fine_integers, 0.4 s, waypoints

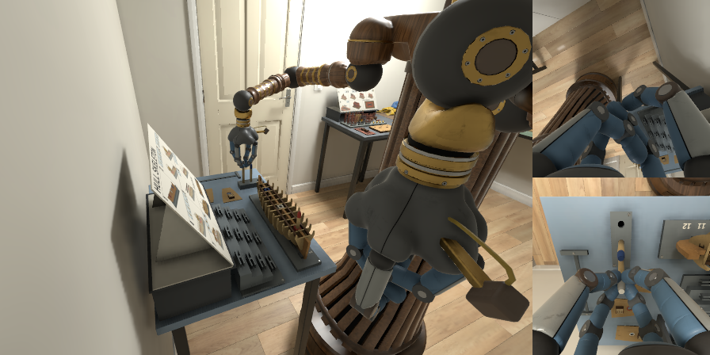R 481 -460 129, 0 0 -100, 71 71 0, 7, tips 0 -12 179, 13 0 179, 0 14 180, -14 0 179. L 581 410 357, -1 0 -100, 94 35 -1, 3, tips 0 16 165, -25 0 113, -1 -7 177, 15 0 151. Base. Camera 812 544 645, -36 -80 -49, -92 39 4
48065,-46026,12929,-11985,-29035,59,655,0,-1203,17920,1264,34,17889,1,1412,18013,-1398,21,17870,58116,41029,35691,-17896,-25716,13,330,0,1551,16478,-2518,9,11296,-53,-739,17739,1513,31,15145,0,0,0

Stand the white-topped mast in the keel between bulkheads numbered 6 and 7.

47388,-42484,17929,-11866,-29107,-73,0,0,-269,17377,48,32,17237,2,-135,17140,-161,20,17220,58078,41066,35678,-17758,-25826,9,340,0,1561,16480,-2630,0,11346,-41,-812,17669,1849,31,14867,3,-15,-11
